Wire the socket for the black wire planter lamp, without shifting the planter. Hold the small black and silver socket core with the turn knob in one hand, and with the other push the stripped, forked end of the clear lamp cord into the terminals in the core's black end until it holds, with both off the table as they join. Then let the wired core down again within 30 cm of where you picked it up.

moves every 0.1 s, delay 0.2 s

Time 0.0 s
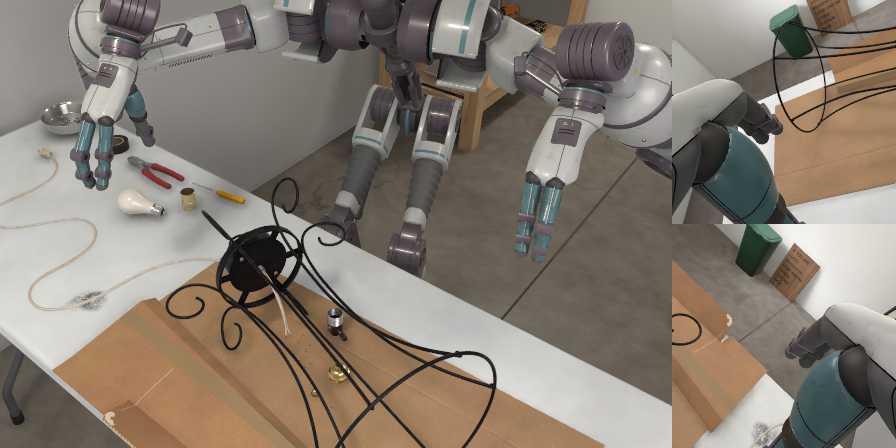C538 R411657493501600499460500408119t521486652i530630654m506630655e373662604 L575654446500600500540500592119t522514652i530370654m506370654e664668519

hold
R500498500 L500498500
R500494500e500491502 L500494500e498498499
R500488500e500483504 L500488501e496494499
R500481501e500477505 L500482501e496489499
R501478502e500475504 L501478501e496485499
R500474501e501473503 L500474500e494483497
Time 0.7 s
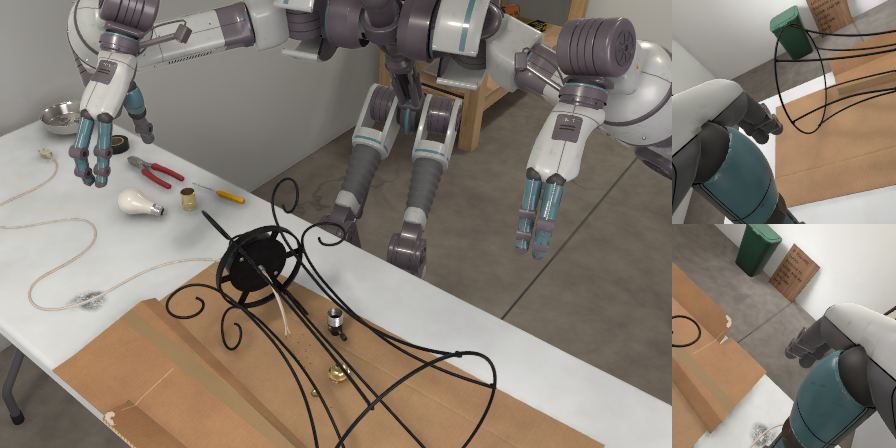C538 R411654493501600500460500408119t521486652i530630654m506630655e373659605 L575652446499600500540500592119t522514652i530370654m506370654e663667519

R500471500499500500500e501470502 L500471500499500500500e493481497
R500473500e501473502 L500474500e495481498
R500479500e501477502 L500479500e497483499
R500483500e501480502 L500483500e498484500
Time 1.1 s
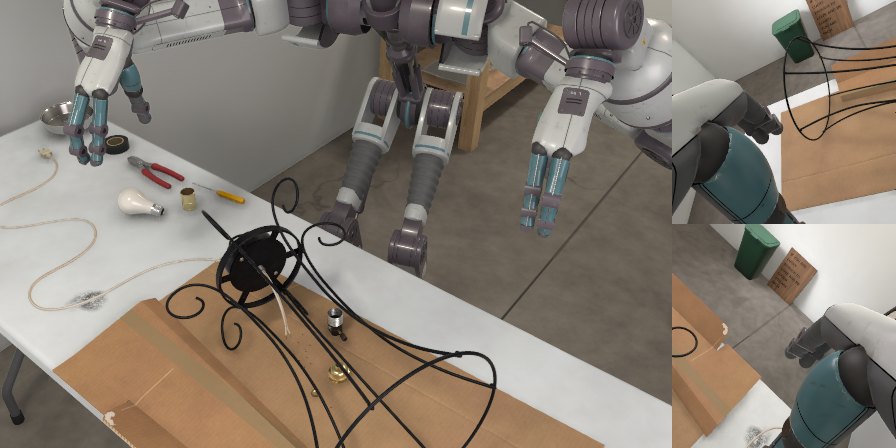C538 R411644494501600499461499408119t521486652i530630654m506630655e374648606 L575641446499600499540501592119t522514652i530370654m506370654e661660518

R500483499e501480502 L500483500e498484500
R500483500e501481502 L500483500e498484501
R500479500e502478502 L500480500e497482500
R500477501e502475502 L500477500e497480500
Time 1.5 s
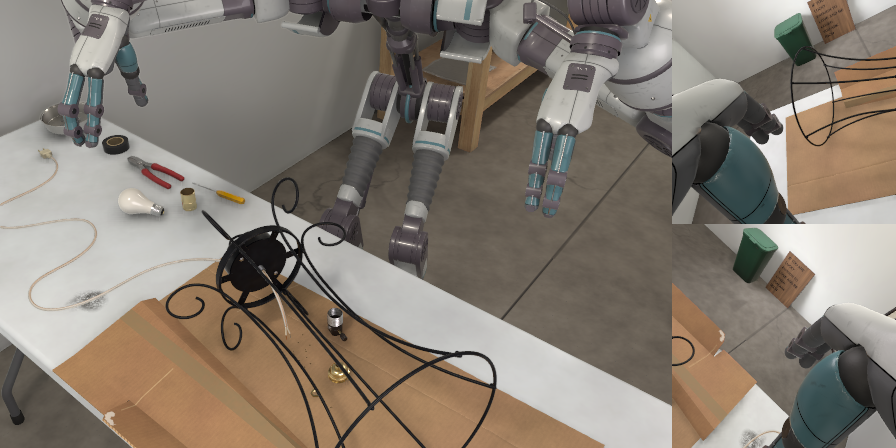C538 R411636494501600499461499408119t521486652i530630654m506630655e374639607 L575634446499600499540501592119t522514652i530370654m506370654e660653518

R500475500e502474502 L500475500e497478500
R500477500e501474503 L500476500e498478500
R500478500e501475502 L500478500e498480500
R500481500e501479503 L500481500e498483501
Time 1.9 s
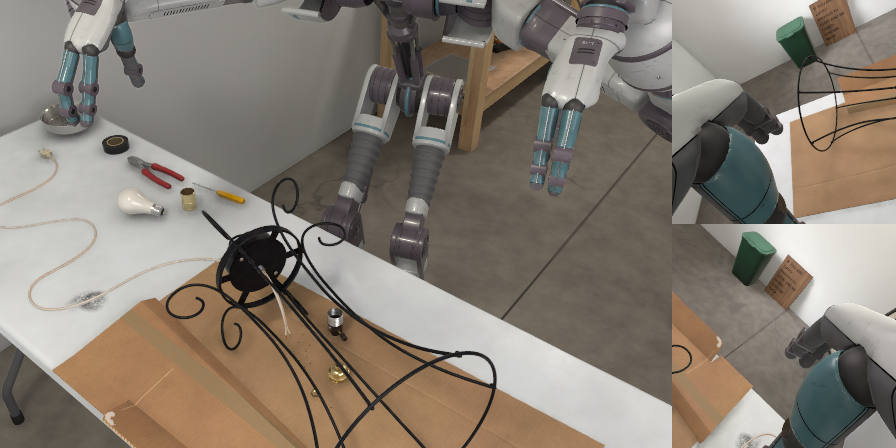C538 R411625494501600499461499408119t521486652i530630654m506630655e375627608 L575623446499600499540501592119t522514652i530370654m506370654e658643518

R500478500e502477503 L500479500e498481501
R500477500e502474503 L500477500e499478502
R500477501e502473504 L500477501e499478502
R500478501e502474504 L500478501e499479502
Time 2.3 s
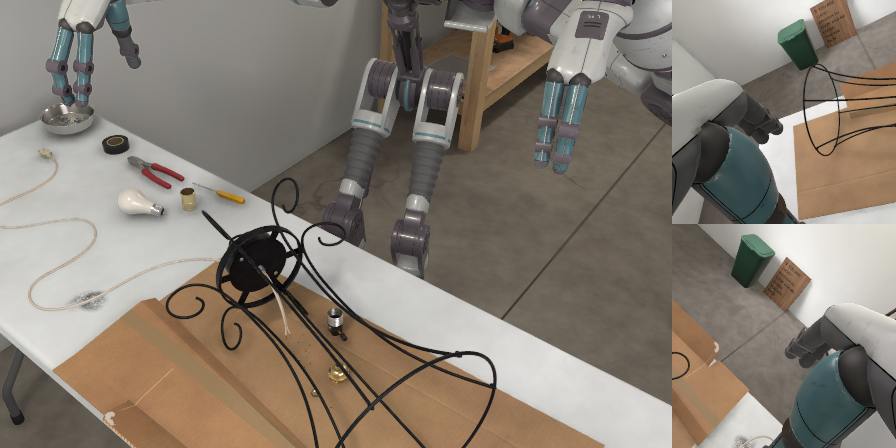C538 R411618494501600499461499408119t521486652i530630654m506630655e375620608 L575616446499600499540501592119t522514652i530370654m506370654e658637518

R500479500e502475504 L500479500e499480503
R500479499e503475504 L500479499e498479503
R500479499e503473505 L500479499e498478504
R500482500e503473507 L500481499e499478505
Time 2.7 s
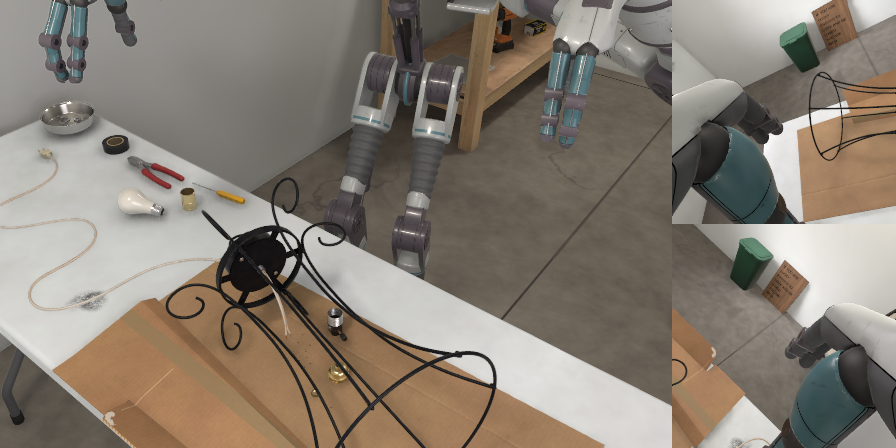C538 R411609494501600499461499408119t521486652i530630654m506630655e376609610 L575606447499600499540501592119t522514652i530370654m506370654e657628518

R500488500e503476508 L500488500e501482507
R499495499e502485506 Le500490505
R499501499501500500500 L499501499501500500500
R499505499
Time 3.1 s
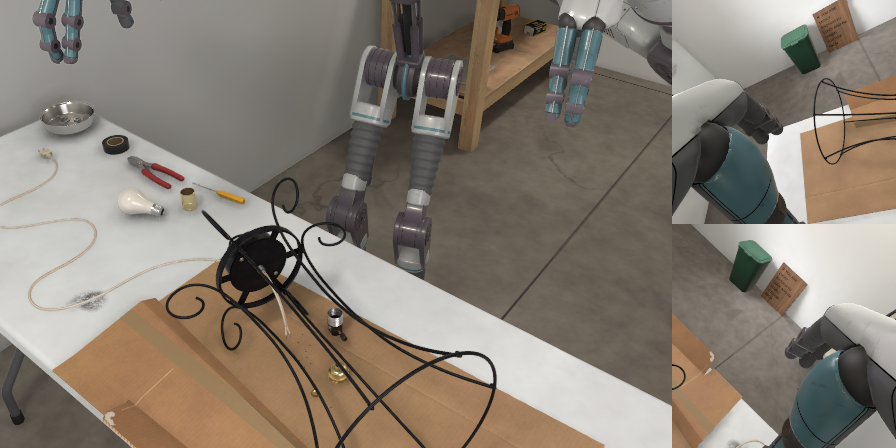C538 R411601494500600499461499408119t521486652i530630654m506630655e378598612 L575599446499600499540501592119t522514652i530370654m506370654e657620520

hold
hold
hold
hold
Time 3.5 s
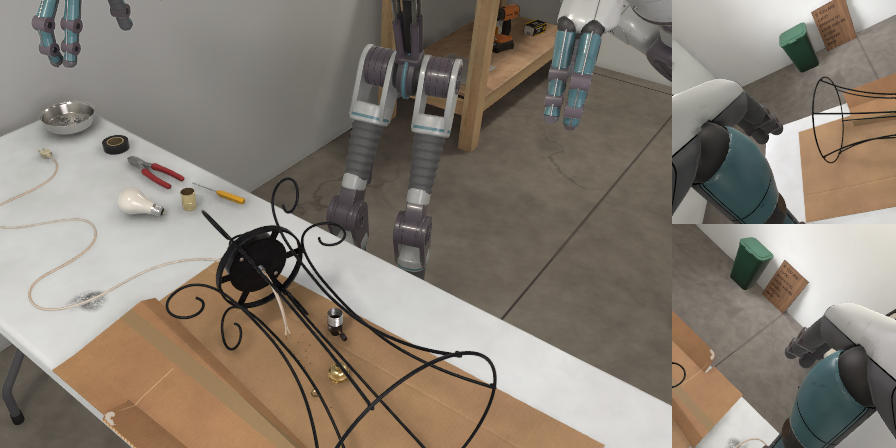C538 R411603493501600500461500408119t521486652i530630654m506630655e378597613 L575600446500600500540500592119t522514652i530370654m506370654e656620521

Lm500501500
Li498500500m500518500
Li495500500m501557481
Li493500499m502567457
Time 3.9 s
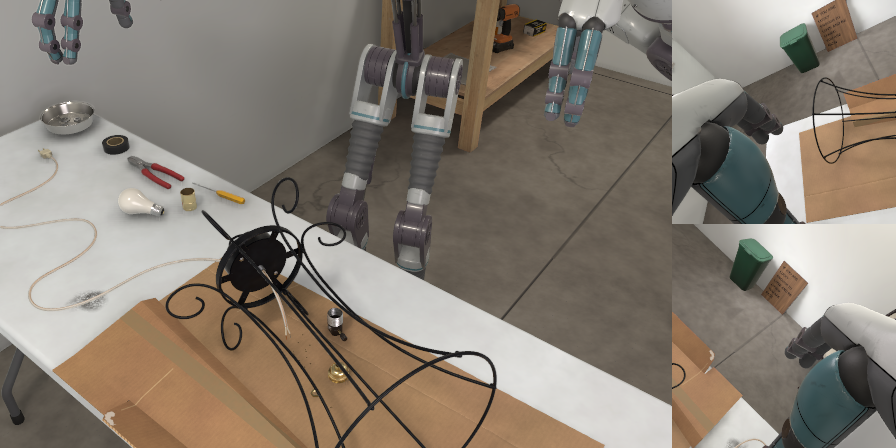C538 R411602494500600500461500408119t521486652i530630654m506630655e378597613 L575599446499600500540500592119t522514652i530370654m506370654e656620521

Li494500499m502552443
Lm502522457
hold
hold
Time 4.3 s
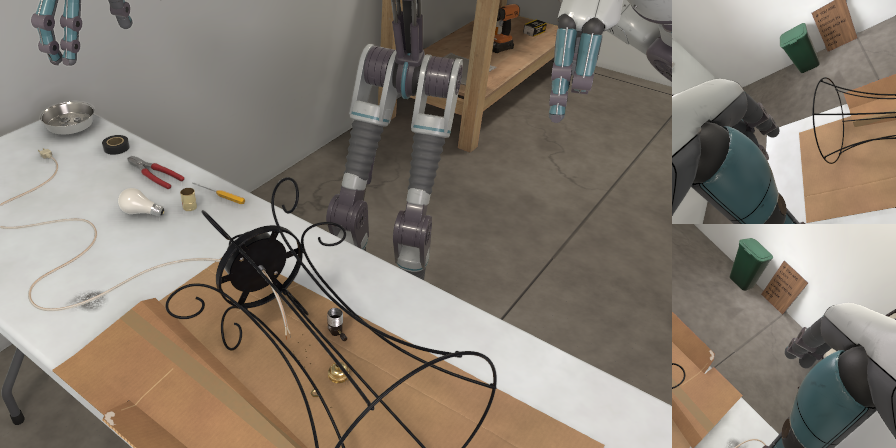C538 R411602493501600500461500408119t521486652i530630654m506630655e378597613 L575600446499600500540500592088t522514652i523371653m507440614e656620521

hold
hold
hold
R510500496t500502501i500498501m500497500 L499504499500499501500t500498501i500510502
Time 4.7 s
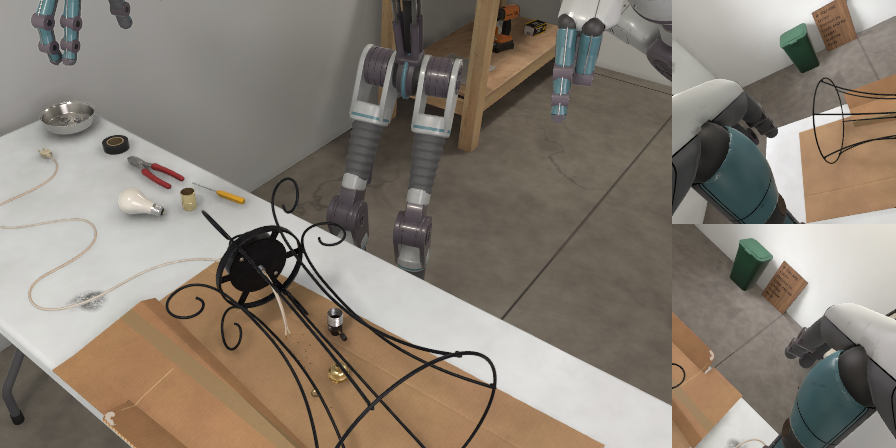C538 R411602493501600500461500408119t521486652i530630654m506630655e378597613 L575600446499600500540500592085t522514652i522371653m508446593e656620521

R520502492501499501500t500506501i500494501m500494500 L498508498500498503500t500494501i500513502
R532506488501498502500t500509501i500491501m500491500 L498514497501498504500t500491501i500515501
R538507486502497503500t500510501i500490500m500490500 L498517497501498505500t500489501i500512500
R545510484502497503500t500510500i500490500m500489500 L496520497501497507500t500489501i500511500
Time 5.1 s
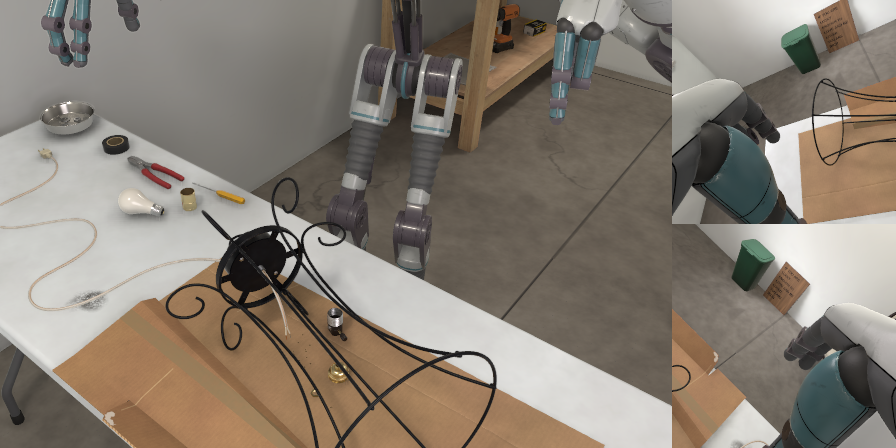C538 R416603491500600500462500408114t521491653i530625655m506626654e379597610 L574601446497600500538501592077t522511652i522381654m508446593e657621521

R549512484502497504500t500511500i500490500m500489500 L495523496501496508500i500511500
R553516485502497504500t500511500i500490500m500489500 L495525496501496508500t499496498i499511500
R554518485502496504500t500511500i500489500m500489500 L495526496501496508500t499494499i499511500
R553520486502496504500t500511500i500489500m500489500 L495525495501496508500t500491499i500511500
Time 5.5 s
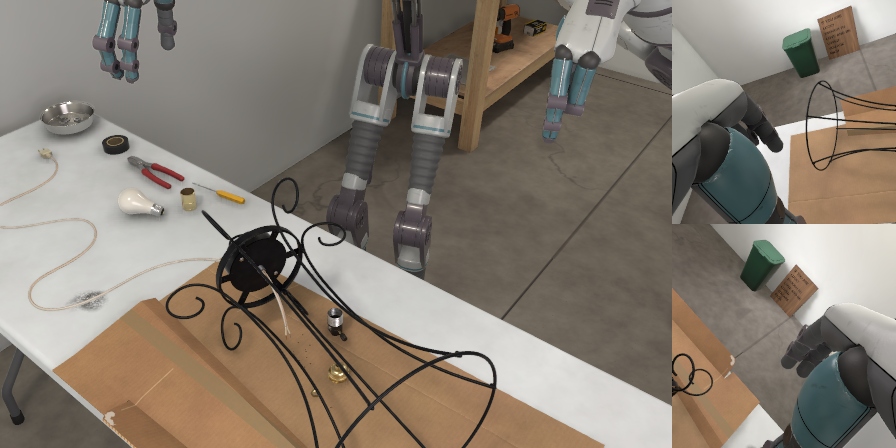C538 R434607485495600503465501406088t522504653i530612655m506612654e385597598 L572610444488599502534503594057t522498654i522396654m508446593e659626525

R551521489502497504500t500510500i500489500m500489500 L495526495501495509500t500490500i501511500
R549523491501497504500t500510500i500489500m500489500 L494526496501495509500t500489500i501511500
R548524492501497504500t500509500i500495500m500495500 L494526497501496509500t500489500i501511500
R546526493501497504500t500502500i500495500m500495500 L494525496501496508500t500488500i501511500
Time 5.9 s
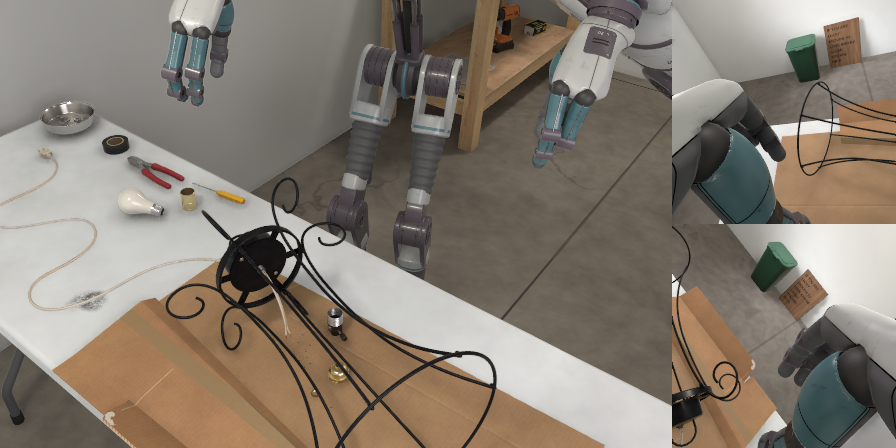C538 R455615480489599506470502405061t522517653i530598655m506599655e394598585 L569620442476597502528505596040t521488653i522409654m508446593e661632529

R545528494502497505500t500502500m500497500e527510473 L494526496501496508500t500489500i500504500
R543530495502497505500t500499500i500499500m500499500 L494527496501496508500t500490500i500504500
R542530496501498505500t500507499i500495499m500498499 L494527496501496509500t500490500i500503500
R540531497501498505500t500501500i500499500m500499500 L494527496501495509500t500489500
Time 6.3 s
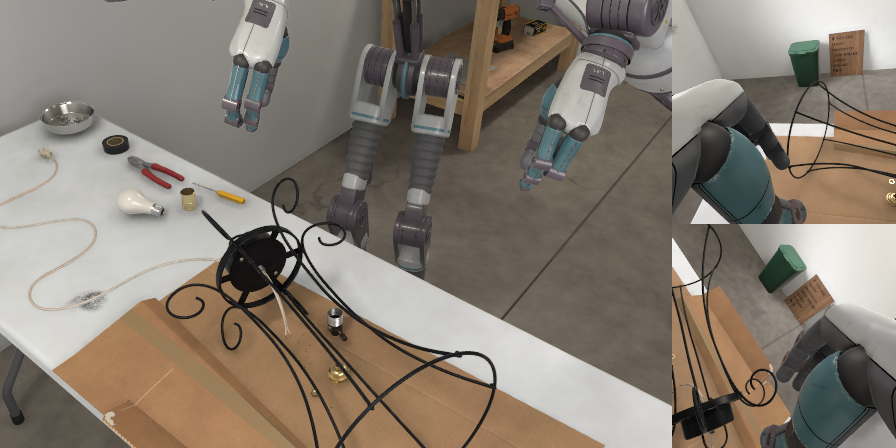C538 R473626477483598507474503404050t522522653i530592655m506592654e404600573 L567631441465594503522505597021t521475653i523420655m508446593e663639534

R539532498501498504500t500502500i500498500e524501480 L495526496500495508500t500499500
R536533499501498504500i500502500e522494482 L494526496500496508500t501490498i502513497m500500497
R534533500501498505500 L494526496501496509500t500499500i500500501m500499500
R532534500501498505500e525501482 L494527496501496509500t500497501i500498501
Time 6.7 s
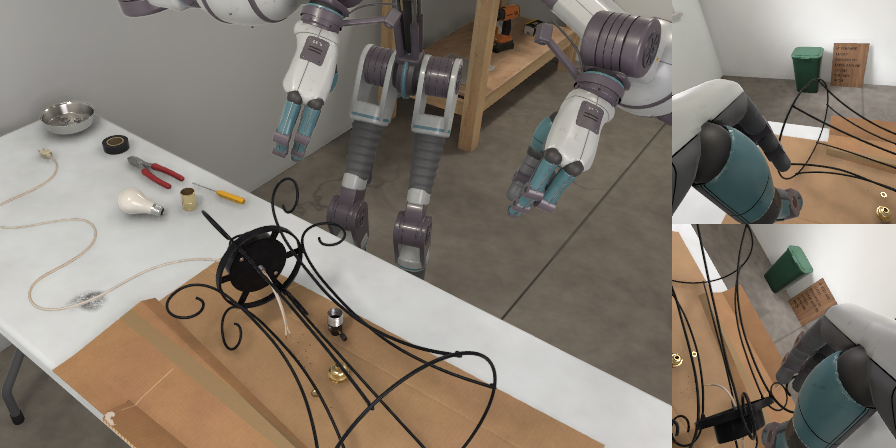C538 R489639476476597509476503403046t522524653i530590655m506591654e414603564 L564641439454589501515506599011t521466653i523423655m508446593e663647540

R532535500501498505500e525495483 L494527496501496508500t500499500i500497500m500500501
R529535500501498505500e525496484 L494527496501496508500t500498500i500497500
R527534500501498505500 L494525496501495508500
R525537501501499505500 L494528497501495508500
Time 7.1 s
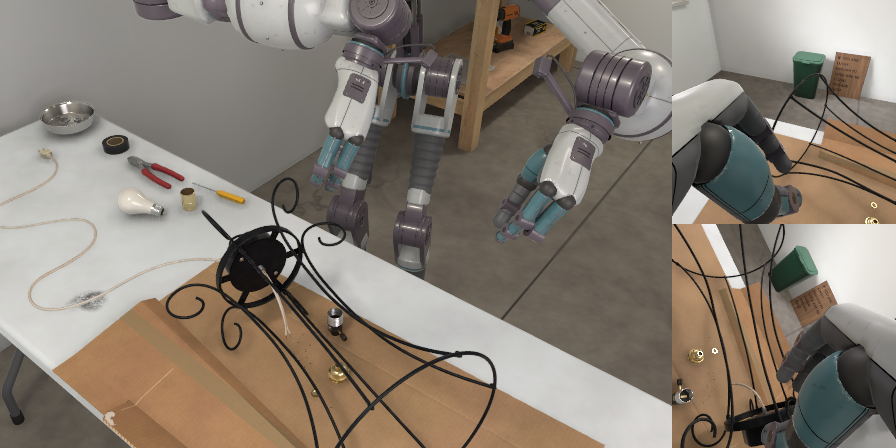C538 R502653476468594510478503402046t522525653i530591654m506591654e424602557 L561652438444583500509506599006t522462653i524425654m508445593e662656545

R523535501501499506500 L493527496501496509500
R521535500501499506500 L494527496501496509500
R520536500501499506500e527507488 L495527496501495508500
R517535500500499506500e527499488 L495527496501495508500
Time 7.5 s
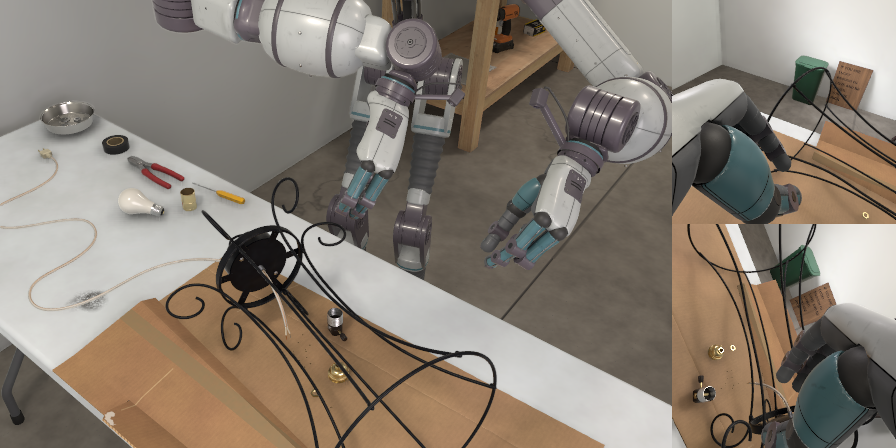C538 R512667476461591511480503402046t522525653i530591654m506591654e435605551 L558662436434575498502504600007t522461653i524423655m508446593e658665550

R515534499500500506500e526501490 L493527497501496508500
R513534499500500505500 L493526497501496509500
R511535498501500505500 L494528497501495508500
R508533497501500506500e522522496 L494528496501495508500
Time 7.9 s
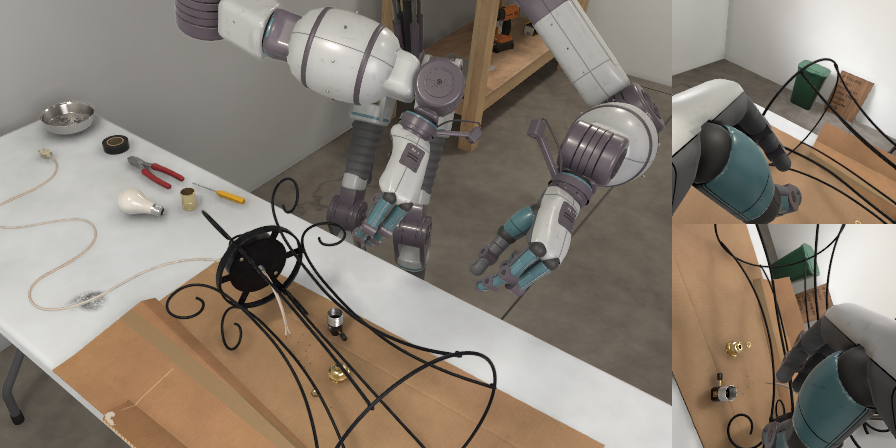C538 R519681476453588512480502402046t522525653i530591654m506591654e446606546 L555673434426568495496503600007t522461653i524423655m508446593e654673555

R507532496501500507500e520534500 L494527496501496508500
R505532496500500506500e518541503 L494527496501496509500
R503531495500500506500e517539504 L493527496501495509500
R499529493500500507500e516533505 L493527496501495508500
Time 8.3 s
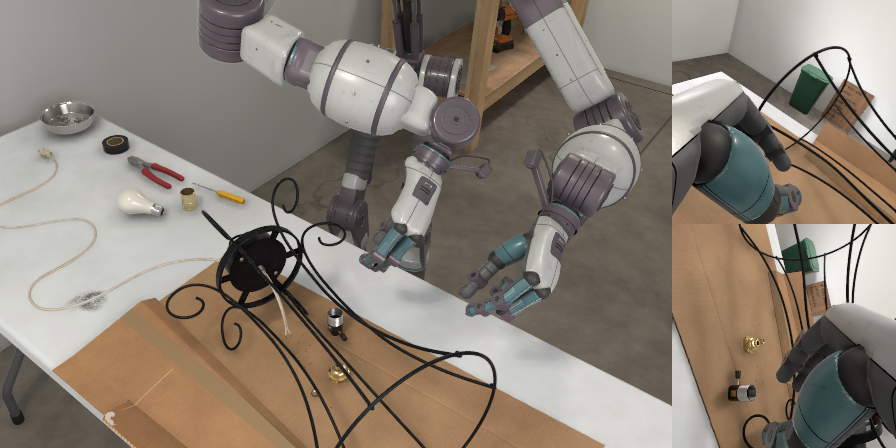C538 R522695475446583514479503402046t522525653i530591654m506591654e455616544 L553683433419559492490500599007t522461653i524423655m508446593e648681561

R497529492501500507500e518527504 L493527497501496508500
R495526491501501507500e516522504 L494525497501496508500
R493524491500501506500e515517502 L494525497501496508500
R493521491500500506500e513514502 L494524497501496507500
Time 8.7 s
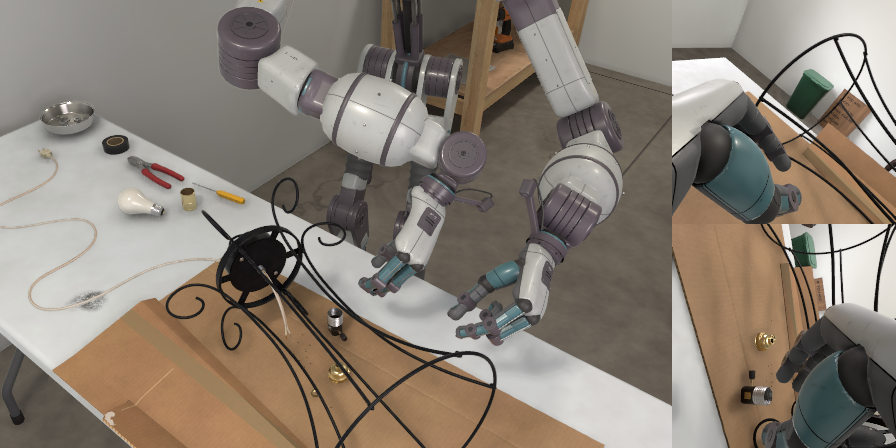C538 R521706472439577515478502402046t522525653i530591654m506591654e463629546 L550694431414549488484496599007t522461653i524423655m508446593e642688566

R491516489500500505500e511514503 L495520497501496506500
R492515490500501504500e510518505 L496517498500497505500
R491514491500501504500e508515504 L497517499500497504500
R492510492e506508502 L497513498500498503500
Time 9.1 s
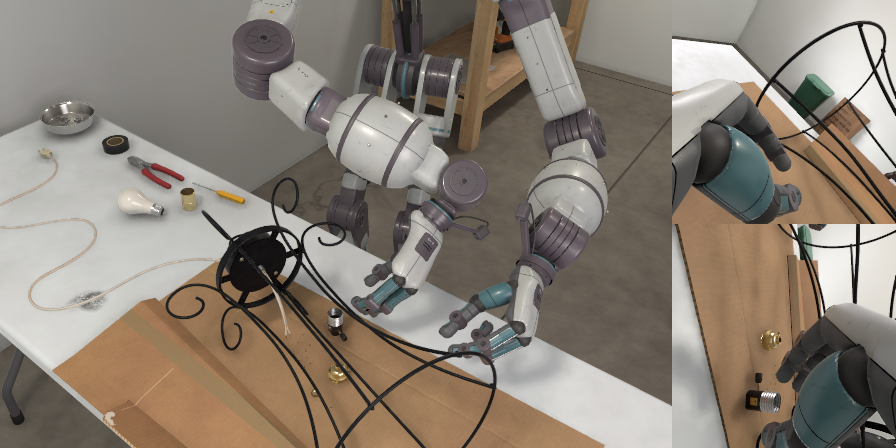C538 R517714468433572517477501403046t522525653i530591654m506591654e468636547 L547702430410541484480493598007t522461653i524423655m508446593e636693569

R492507492499500502500 L497511498
R494506494 L497507498
R495505496500501500500 L498506499
R498502498 L499504500
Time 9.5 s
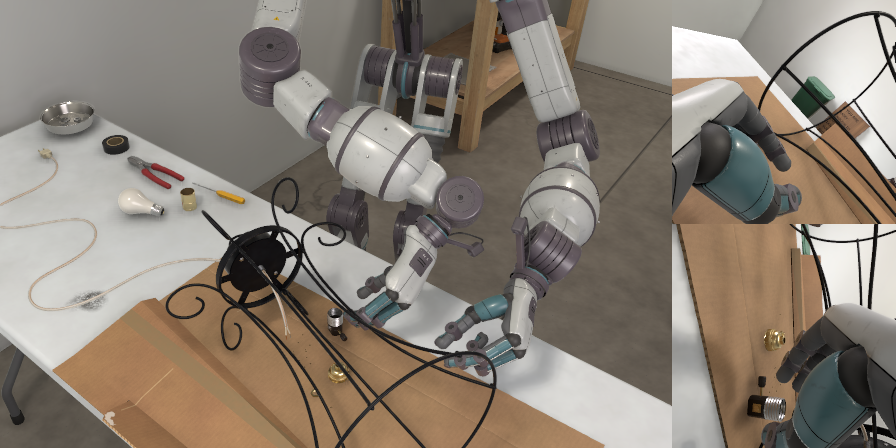C538 R514718465430570517476500403046t522525653i530591654m506591654e471640548 L546707429409537482478492597007t522461653i524423655m508446593e633695571

hold
hold
R500500500
hold
